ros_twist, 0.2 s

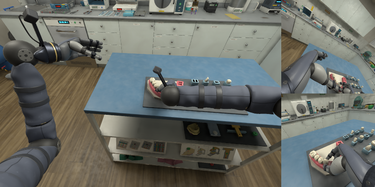R 613 -43 70, 48 46 -74, 71 -71 2, 8, tips 15 30 124, 15 61 126, 6 45 62, -10 43 56, -22 42 51. L 566 210 290, 26 -90 -35, -96 -29 5, 96, tips 15 12 123, 21 -106 124, 4 -106 125, -13 -107 122, -28 -104 102. Camera 130 8 524, 69 7 -72, 10 -100 0

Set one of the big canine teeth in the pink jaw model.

right_twist: {linear: {x: -0.001, y: 0.001, z: -0.011}, angular: {x: 0.00, y: 0.00, z: 0.00}}
right_gripper: {position: 0.010}
right_thumb: {thumb_x: 0.000, thumb_y: -0.027, thumb_z: 0.004}
right_index: {index_x: 0.000, index_y: 0.027, index_z: 0.004}
right_middle: {middle_x: 0.000, middle_y: 0.000, middle_z: 0.000}
right_ring: {ring_x: 0.000, ring_y: 0.000, ring_z: 0.000}
right_little: {little_x: 0.000, little_y: 0.000, little_z: 0.000}
left_twist: {linear: {x: 0.000, y: 0.000, z: 0.000}, angular: {x: 0.00, y: 0.00, z: 0.00}}
left_gripper: {position: 0.096}
left_thumb: {thumb_x: 0.000, thumb_y: 0.000, thumb_z: 0.000}
left_index: {index_x: 0.000, index_y: 0.000, index_z: 0.000}
left_middle: {middle_x: 0.000, middle_y: 0.000, middle_z: 0.000}
left_ring: {ring_x: 0.000, ring_y: 0.000, ring_z: 0.000}
left_little: {little_x: 0.000, little_y: 0.000, little_z: 0.000}
